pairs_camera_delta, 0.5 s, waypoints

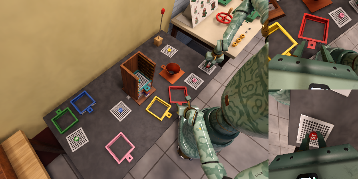R 566 -182 1079, 2 47 88, -96 -23 14, 26. L 303 99 888, 2 -21 98, 100 2 -2, 54. Base. Camera 895, -1 -47 -88

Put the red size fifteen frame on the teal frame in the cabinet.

R: position x=-52 y=+5 z=-67 rotation rx=-1.2 ry=+0.0 rz=+0.1 grip=-13 | L: position x=+0 y=+0 z=+0 rotation rx=+0.1 ry=+0.0 rz=-0.1 | base forward=+0 left=+0 turn_left=+0.0
